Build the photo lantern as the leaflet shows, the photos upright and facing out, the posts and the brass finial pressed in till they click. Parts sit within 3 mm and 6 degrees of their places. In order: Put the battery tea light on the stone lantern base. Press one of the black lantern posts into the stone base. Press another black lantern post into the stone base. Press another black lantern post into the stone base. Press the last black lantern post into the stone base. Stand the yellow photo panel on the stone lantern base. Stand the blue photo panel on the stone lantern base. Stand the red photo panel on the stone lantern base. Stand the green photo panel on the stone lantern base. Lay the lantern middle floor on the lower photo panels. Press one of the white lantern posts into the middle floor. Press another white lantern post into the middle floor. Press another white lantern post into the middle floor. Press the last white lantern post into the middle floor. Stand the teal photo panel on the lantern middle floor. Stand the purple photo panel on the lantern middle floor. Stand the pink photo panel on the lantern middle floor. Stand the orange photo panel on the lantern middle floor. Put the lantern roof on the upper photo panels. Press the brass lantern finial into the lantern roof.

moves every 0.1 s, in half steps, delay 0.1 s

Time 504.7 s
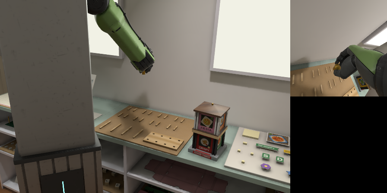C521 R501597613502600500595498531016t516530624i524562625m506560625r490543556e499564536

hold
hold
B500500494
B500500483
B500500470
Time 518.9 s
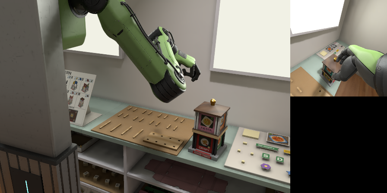C521 R548581524513595529597494476040t515519624i524574625m506575625r490540566e521565447

R500502500
hold
hold
R500500500500500500500
hold
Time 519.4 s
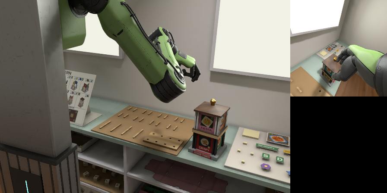C521 R548581524513595529597494476040t515519624i524574625m506575625r490540566e521565447

hold
hold
hold
hold
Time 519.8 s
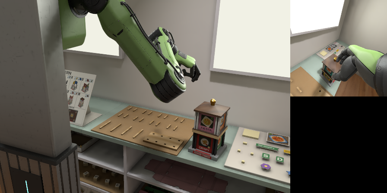C521 R548581524513595529597494476040t515519624i524574625m506575625r490540566e521565447

hold
hold
hold
hold
hold
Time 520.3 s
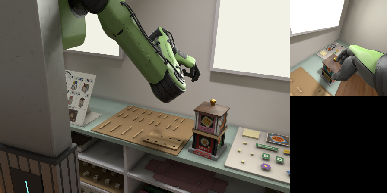C521 R548581524513595529597494476040t515519624i524574625m506575625r490540566e521565447

done
